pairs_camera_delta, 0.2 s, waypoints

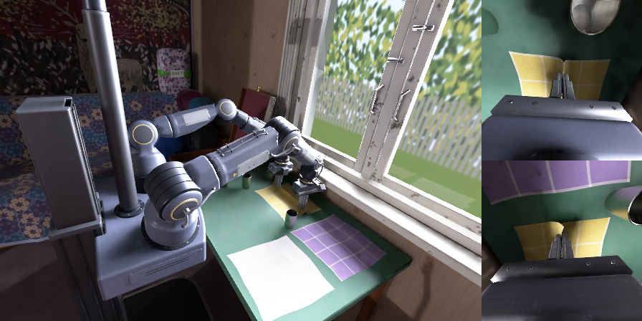R 269 198 1059, -6 89 44, -89 15 -43, 2. L 186 120 1203, -6 89 45, 89 -15 43, 2. Base. Camera 669, 6 -89 -45

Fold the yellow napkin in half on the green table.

R: position x=+1 y=-13 z=-5 rotation rx=+0.0 ry=-0.3 rz=-0.1 grip=-2 | L: position x=+1 y=-14 z=-6 rotation rx=+0.0 ry=-0.5 rz=-0.2 grip=-2 | base forward=+0 left=+0 turn_left=+0.0
